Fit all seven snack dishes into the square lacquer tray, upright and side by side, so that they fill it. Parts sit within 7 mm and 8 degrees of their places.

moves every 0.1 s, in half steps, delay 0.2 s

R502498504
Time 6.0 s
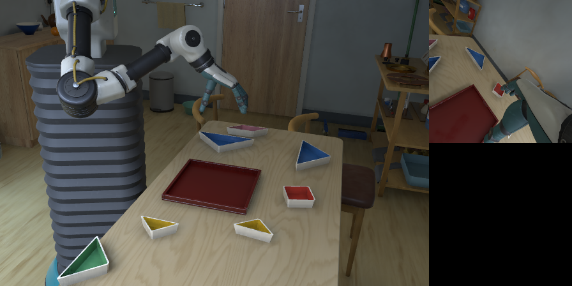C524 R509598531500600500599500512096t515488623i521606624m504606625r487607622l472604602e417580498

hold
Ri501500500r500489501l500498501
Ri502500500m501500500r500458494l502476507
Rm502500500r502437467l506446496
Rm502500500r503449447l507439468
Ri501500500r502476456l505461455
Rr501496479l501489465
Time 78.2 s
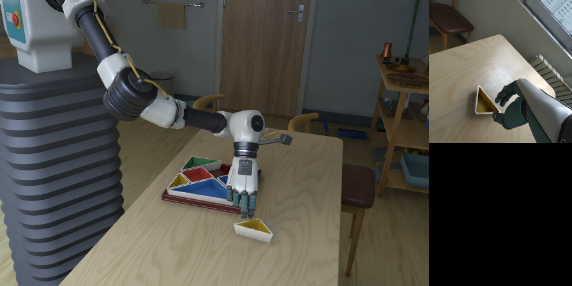C524 R527648475501599510490510401017t515531625i523563626m507563626r490540566l478540559e455571474

R498506494498514501500
hold
hold
hold
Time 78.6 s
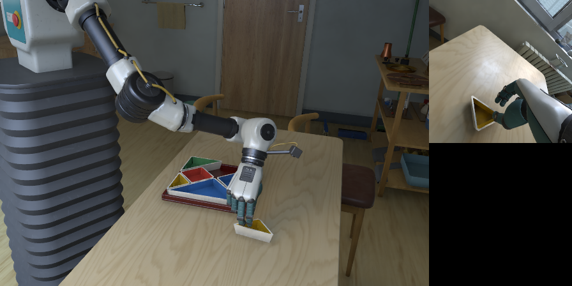C524 R527651470503600507461508408017t515531625i523563626m507563626r490540566l478540559e458575481

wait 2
R498500501
R500506500
R501516502497500499500
R501526502t500506500i500494500m500494500
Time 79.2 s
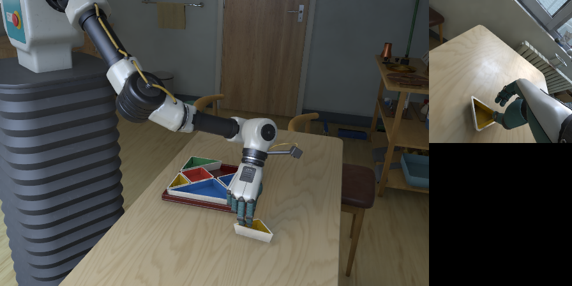C524 R527651470503600507461508408017t515531625i523563626m507563626r490540566l478540559e459575481

R499532503
R499532503t500506500i500493500m500494500
R498524501t500506500i500493500m500494500
R498512501t500506500i500493500m500494500
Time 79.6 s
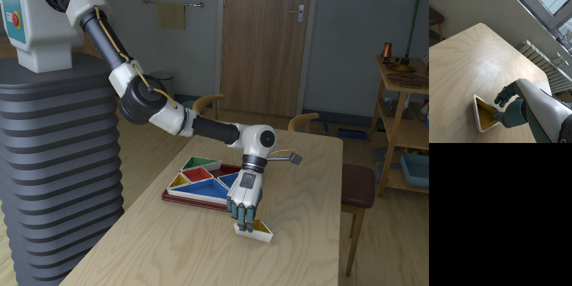C524 R528656470503600506461507408009t515535625i524559626m507559626r490540566l478540559e459578487

Rt500502499i500497499m500499499
Rt501509496i499495497m499497497r500500499l501500499
Rt502518492i498492495m499493495r500500497l501500498
Rt503524490i497490495m499491495l501500497
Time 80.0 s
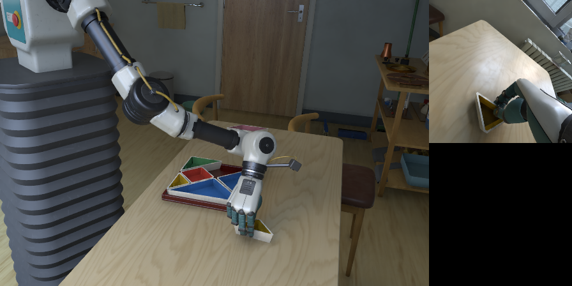C524 R528660470503600506461507408001t515538626i524554627m507554626r490540566l478540559e460580491

Rt503522491r500500497
Rr500500497l501500498
Rt503520492i498489495r500500497l500500498
Rr500500497l500500498
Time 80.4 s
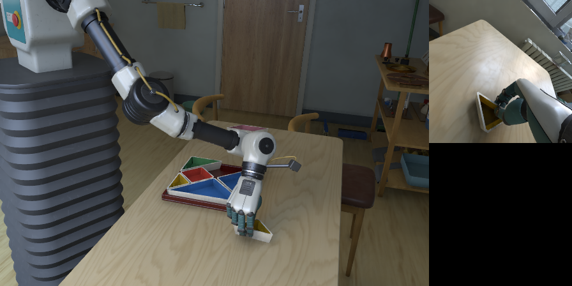C524 R528660470503600506461507408000t515541624i523554626m506554624r490540563l479540557e460580491

hold
R499494503r500501497l500501498
hold
hold
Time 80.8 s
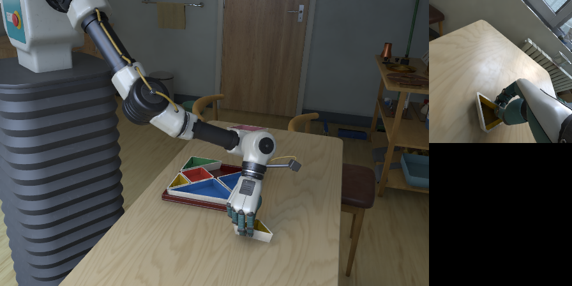C524 R528660470503600506461507408000t515541624i524553625m506554624r490540560l479540554e460580491

Rr500501498l500501498
R496492502
R496484502500498500500
R498466505500494500500r499501499
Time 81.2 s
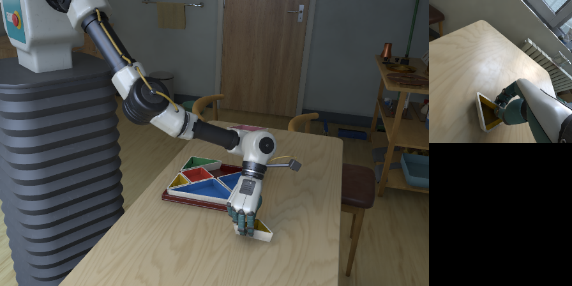C524 R528660470503600506461507408000t515541624i524553625m506554624r490541557l478541552e460580491

R497442514500484500500
R494430526500468500500
R489434541500450500500
R486452554501438502500
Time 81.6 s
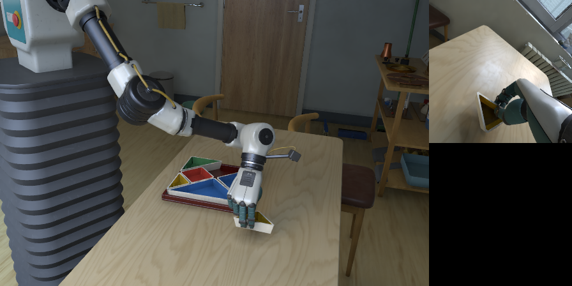C524 R528652472503600506468507406000t515541624i524553625m506554624r490542556l478542551e458578485

R485474563501430502500
R488490564500428500500
R488496564502426499500
R487496562502428499500
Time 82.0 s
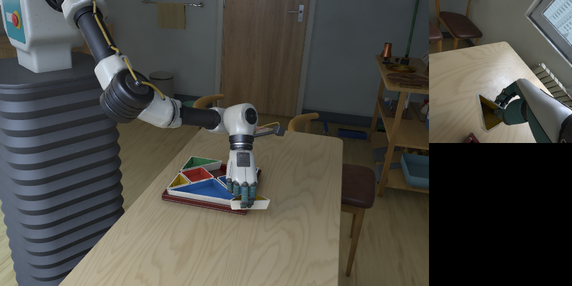C524 R526645480500600507503507400000t515541624i524553625m506554624r490542556l478542551e452572473

R488498564500428500500
R488498564500428500500
R488498564500428500500
R487496562500426500500
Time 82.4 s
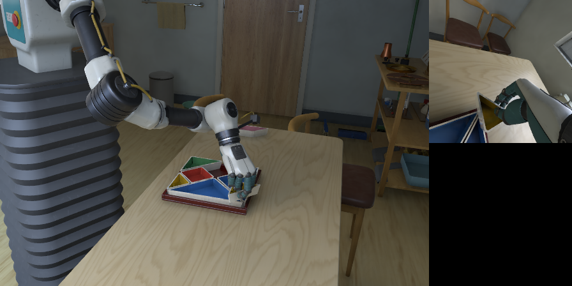C524 R523645494496600506556507417000t515541624i524553625m506554624r490542556l478542551e446572469

R488498564500426500500
R488498564500428500500
R488498564502428499500
R488496564502428499500
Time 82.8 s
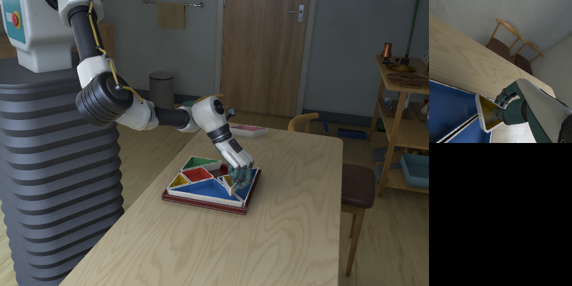C524 R521645506494600503588507454000t515541624i524553625m506554624r490542556l478542551e441572466

R488496564500426500500
R487496562500428500500
R488498564500426500500
R488496564500426500500
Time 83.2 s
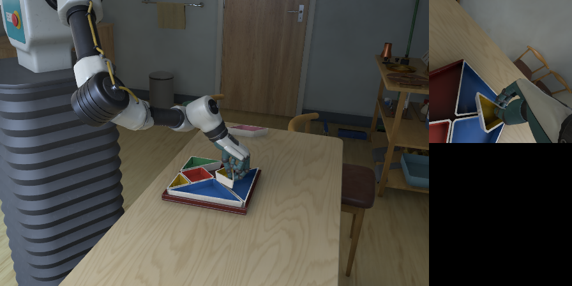C524 R519645516493600500600507495000t515541624i524553625m506554624r490542556l478542551e439571465

R488496564500426500500
R487496562500428500500
R488498564500428500500
R488498564500428500500
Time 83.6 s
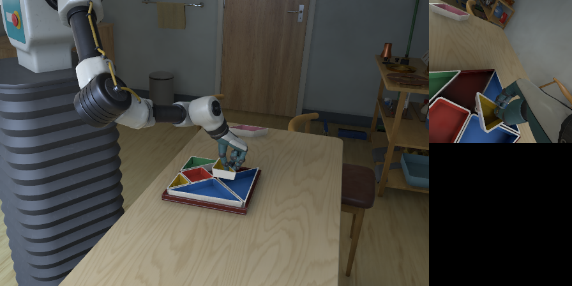C524 R516645530494600497587507549000t515541624i524553625m506554624r490542556l478542551e440572466

R487498562500428500500
R487502557500430500500
R488508553500436500500
R490512543500452500500t502520491i497488495m499492497r500501500
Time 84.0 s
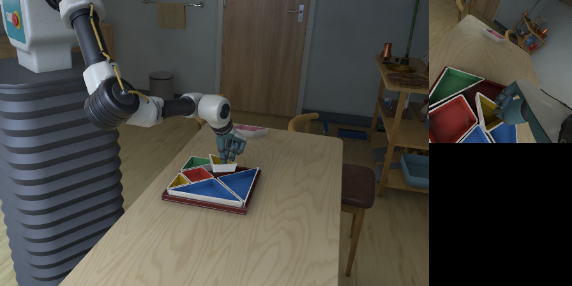C524 R514645542497600494554507584000t515541624i524553625m506554624r490542556l478542551e444576472

R494512526500470500500
R496508512500486500500
R498502505500494500500
hold
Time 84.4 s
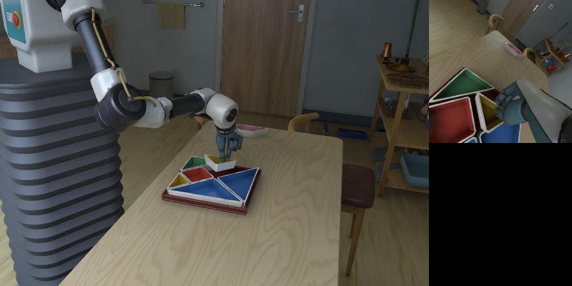C524 R513648549498600493528507596000t515541624i524553625m505554625r490543556l478542551e446582481

R498496501
hold
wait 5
R500500500
Rm500491496
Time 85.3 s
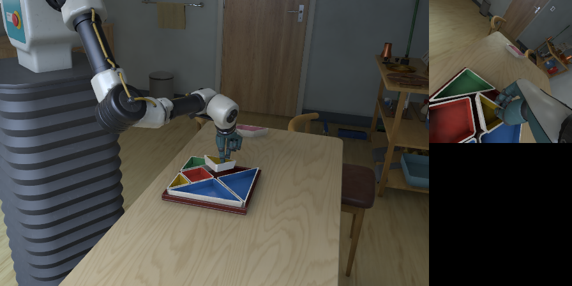C524 R512648549498600494526507596000t514541624i524553625m505554625r490543556l478542551e446583481

hold
hold
R501498502499504498500
R501500502498506494500
R501508502498506494500
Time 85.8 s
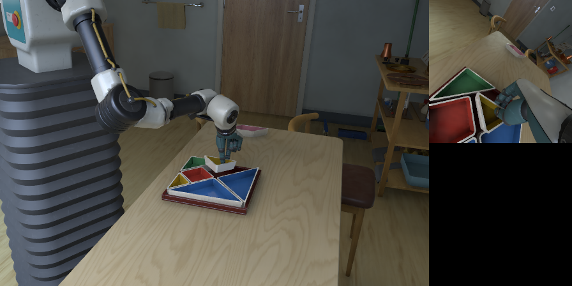C524 R513649549498600493526507596000t515540624i524553625m506554625r490543556l478542551e446583481

R498514501498504496500
R498520501
R499524503
R501526502
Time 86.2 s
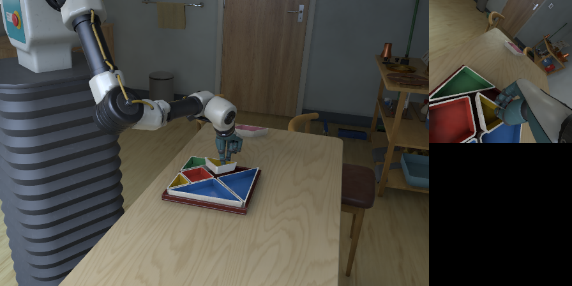C524 R513650549501600492530507595000t515540624i524553625m506554625r490543556l478542551e444585483

R499526503
R498522501499500498500
R498518501
R498512496
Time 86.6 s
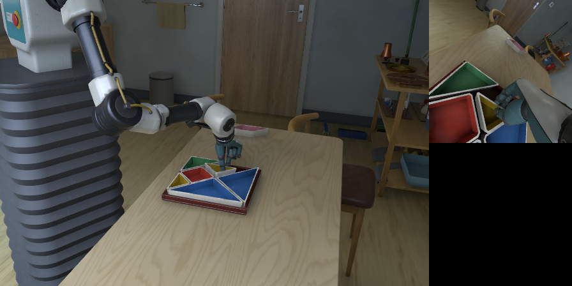C524 R513656548501600492530507595000t514540624i524553625m506554625r490543556l478542551e443587486

R497504497
R497500497
R497502497t502515494i498491496m500493496
R497502497506500500500t501505498i499497499m500498499
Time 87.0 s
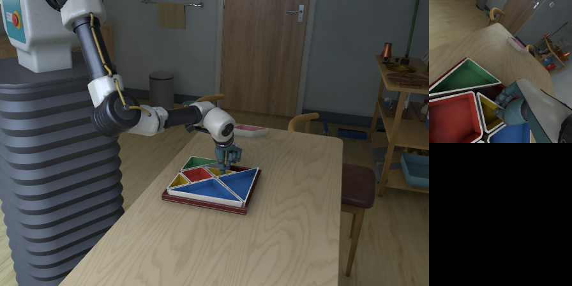C524 R513659548502600492530507595000t514540624i524553625m506554625r490543556l478542551e442588487

R497500497512500497500t500499500i500501500m500501500
R497500497510500498500t500497500i500504500m500503500
Rt500495500i500505500m500505500
R498500501502500499500t500491500i501509500m500509500r500498503l500499504
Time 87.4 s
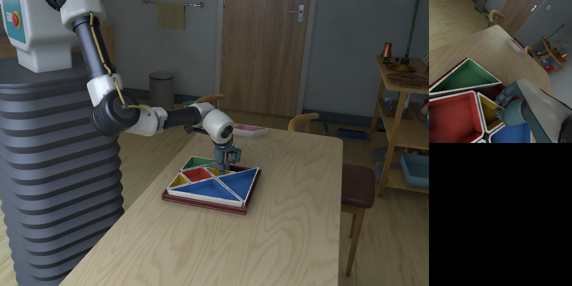C524 R513659548503600496530503595000t514539624i524554625m506554625r490543556l478542551e442587485

Rt500494500i500507500m500507500r500497504l500499503
Rm500504500r500498506l501498506
Rl501500503
Rl500500503
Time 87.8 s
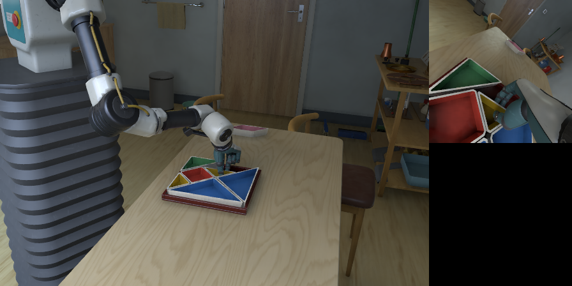C524 R513659547503600499530500595016t514532624i524562625m506563625r490541559l478541554e441586484

R500492500r500500502l500500502
R498484501r500500502
R498468505r500500502
R497450514r500500502l501500501
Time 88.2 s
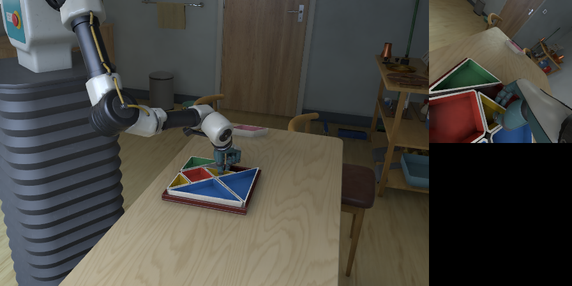C524 R513659547503600499530500595018t514531624i524563625m506563625r490540563l478540558e442586484

R497446534496498502500
R495458561494496502500
R494476585493494503500l500499501
R492488601491492504500
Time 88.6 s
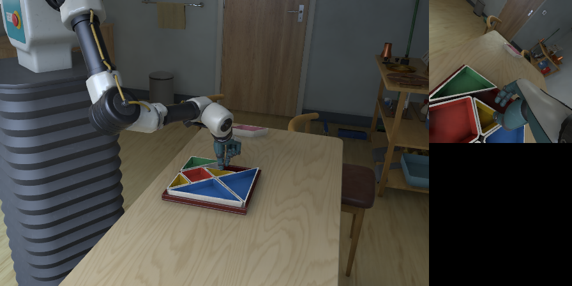C524 R512651550503600498530501595018t514531624i524563625m506563625r490540565l479540559e443584481

R492496610491492504500
R491496612491492504500
R490498610491494504500
R489498609491494504500
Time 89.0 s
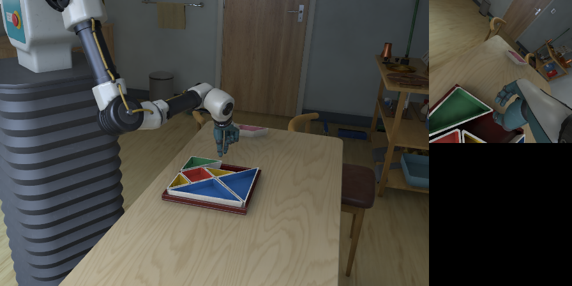C524 R511648568501600493525507596018t514531624i524563625m506563625r490540566l478539560e442595503

R490498610491492504500
R490496610490492502500
R492496610492492501500
R490496610492492501500
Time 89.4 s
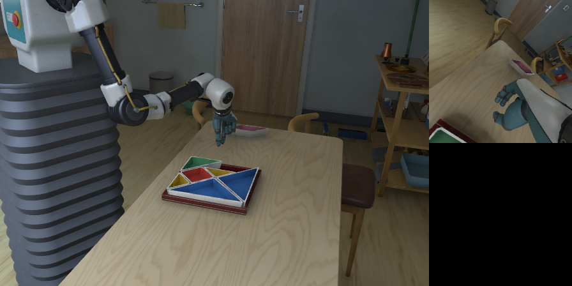C524 R510649589498599486521514597018t514531624i524563625m506563625r490540566l478539560e441598530

R489498604492492501500
R489500592492494501500
R492500568494496500500
R494500544496498502500
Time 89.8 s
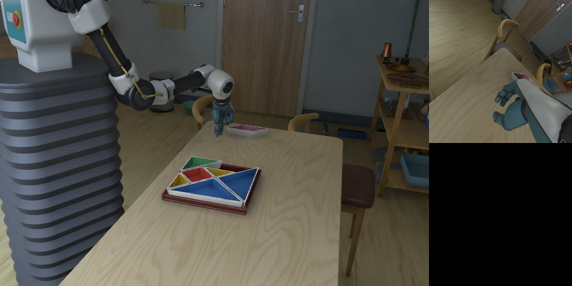C524 R508649610498598480515520597018t514531624i524563625m506563625r490540566l478539560e443593553

R497500519
hold
R498496501
hold
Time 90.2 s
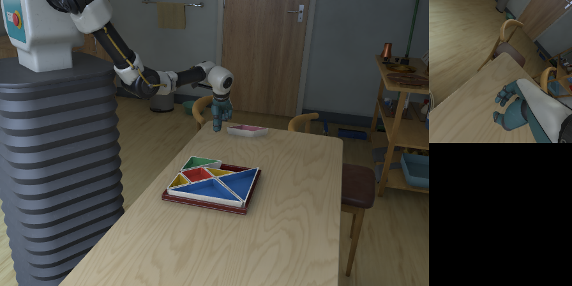C524 R507649620496597477513523596018t514531624i524563625m506563625r490540566l478539560e445588562

hold
hold
B504502498
B511505495
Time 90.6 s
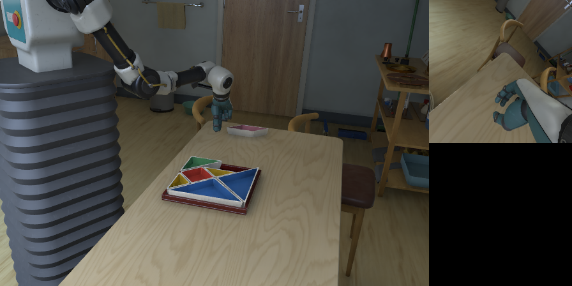C524 R507649620497597477513523596018t514531624i524563625m506563625r490540566l478539560e445588562

B519509491
B527513488
B534516486
B539518484
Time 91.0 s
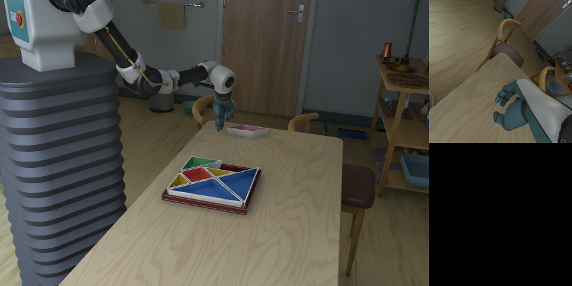C524 R510649623496597478515523596018t514531624i524563625m506563625r490540566l478539560e446588566

B542519482
B545520480
B545521479
B545521480
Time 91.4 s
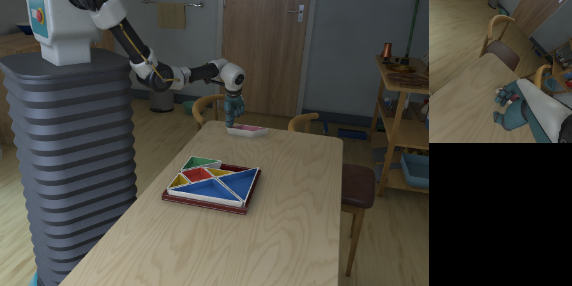C524 R521649635495597478519523595018t514531624i524563625m506563625r490540566l478539560e454588579

B543520481
B540518483
B535516484
B529514487
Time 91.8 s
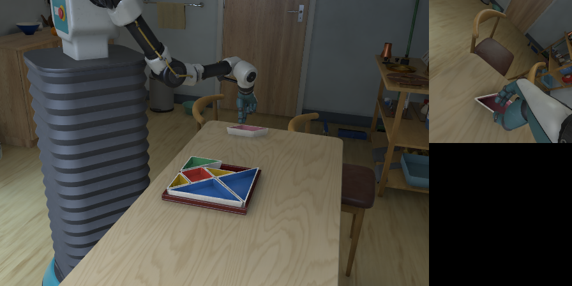C524 R534650646494597478525523594018t514531624i524563625m506563625r490540566l478539560e463588594

B522510490
B515507493
B507503497
hold
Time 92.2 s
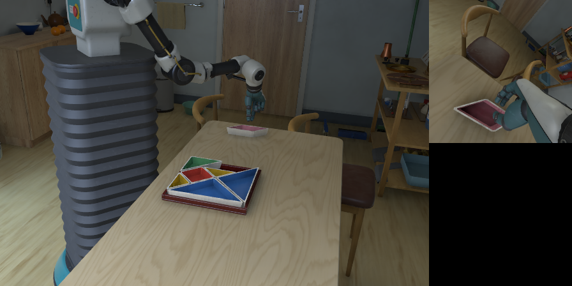C524 R542650652493597478528523593018t514531624i524563625m506563625r490540566l478539560e470588604

hold
hold
hold
hold
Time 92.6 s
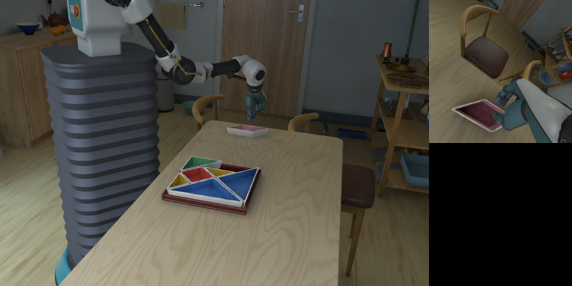C524 R543649652493597478529523593018t514531624i524563625m506563625r490540566l478539560e471588605

hold
hold
hold
hold
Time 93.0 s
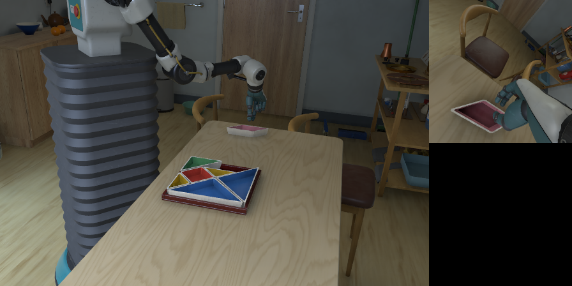C524 R543649652493597478529523593018t514531624i524563625m506563625r490540566l478539560e471588605

R497500503
R495504509
R496516510
R495528509t501503500i500496500m500496500
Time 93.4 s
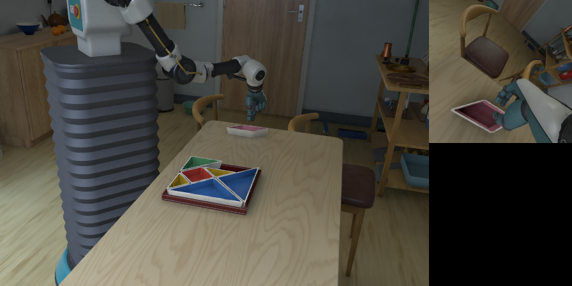C524 R543650652493597478529523593018t514531624i524563625m506563625r490540566l478539560e471588605

R496534506501498497500
R496534502t500503500i500495500m500496500
R498524501t500503500i500495500m500496500
R497512499i500495500m500496500
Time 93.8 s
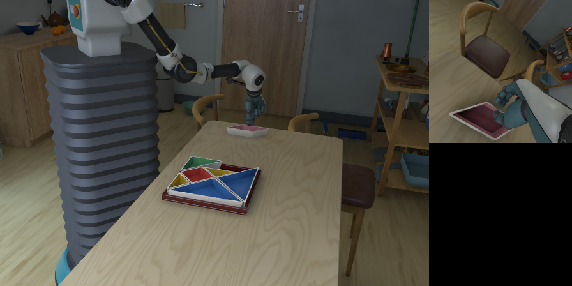C524 R543656654494597478528523593012t515533624i524560625m506560625r490540566l478539560e472587607

R498502501t500503500i500495500m500495500
Rt500503500i500495500m500495500
Rt500503500i500496500m500495500
Rt500500501i500499499m500498500
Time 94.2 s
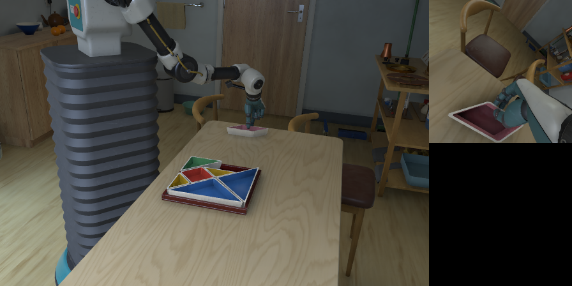C524 R543659654494597479528522593005t515536624i524555625m506556625r490540566l478539560e473586607

Rt501508497i498496498m500498498r500500499l501501499
Rt502517494i498493497m499494496r500500497l501500497
Rt503522490i497490496m499491495
Rt502520491r500500497l501500497
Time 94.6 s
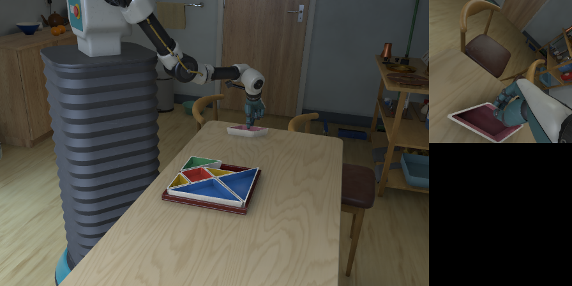C524 R543659654494597479528522593000t515537624i524552625m506553625r490540565l479539559e473586607

R496496500t502520492i497489496r500500497l501501497
Rm499491495
Rr500500497l500500498
Rr500501497l500500498
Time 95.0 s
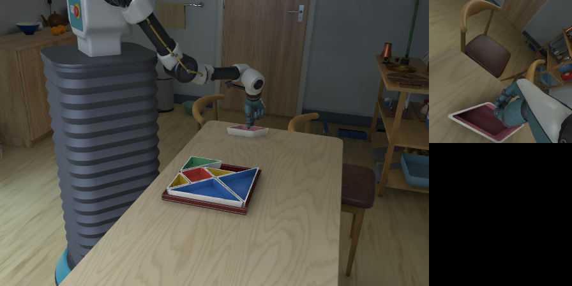C524 R542659654494598479528522593000t515539624i523552625m506552625r490540561l479540555e473586607

hold
R498492501r500501498l500501498
R498484501
R498466494
